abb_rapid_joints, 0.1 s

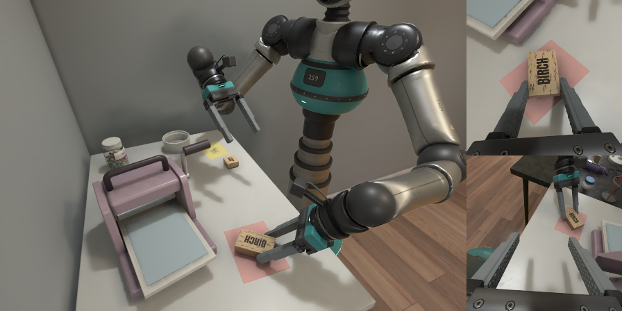R joints 32 23 -15 120 79 -99 148, 365 -13 171, 8 76 -64, 100 -5 7, 80. L joints 29 42 -23 88 -100 72 -51, 485 178 19, 31 -61 -73, -89 -45 -1, 48. Torso joints 195. Camera 769 388 473, -57 -62 -55, -72 69 -2
T_ROB_R: MoveAbsJ [32.4,23.2,-14.5,120.3,79.2,-98.5,147.5], vmax, fine, tool0;
T_ROB_R: g_MoveTo 80.0;
T_ROB_L: MoveAbsJ [28.6,42.0,-22.6,87.6,-100.1,71.6,-50.7], vmax, fine, tool0;
T_ROB_L: g_MoveTo 47.5;
Set_torso [194.6];

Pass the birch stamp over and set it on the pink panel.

T_ROB_R: MoveAbsJ [32.5,23.2,-14.5,120.3,79.2,-98.5,147.5], vmax, fine, tool0;
T_ROB_L: MoveAbsJ [28.6,41.9,-22.7,87.3,-100.2,71.6,-50.9], vmax, fine, tool0;
T_ROB_L: g_MoveTo 37.8;
